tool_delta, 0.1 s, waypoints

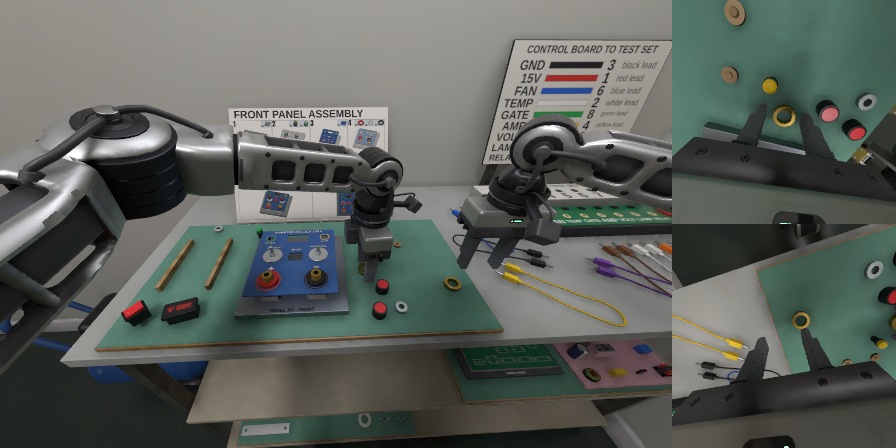R 259 297 283, 0 100 0, -100 0 -1, 46. L 62 350 319, 0 100 0, 12 0 -99, 47. Base. Camera 377, 0 60 80, 100 0 0

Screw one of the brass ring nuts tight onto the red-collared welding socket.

R500500500 L500500500500500501473 B500500500
